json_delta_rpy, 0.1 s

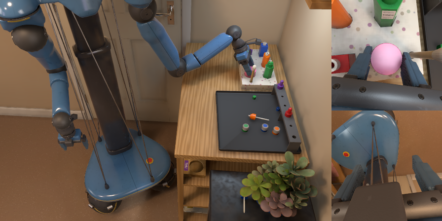R 147 -226 726, -14 2 -99, -35 -94 3, 94. L 191 729 889, 36 36 -86, 71 -70 1, 55. Base. Camera 1098 -107 1821, -65 25 -72, 40 91 -5

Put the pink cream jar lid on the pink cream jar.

{"left": {"position": {"x": -0.1, "y": 0.0, "z": 0.0}, "rotation": {"roll": -0.1, "pitch": -0.4, "yaw": 0.0}, "grip": 0.74}}
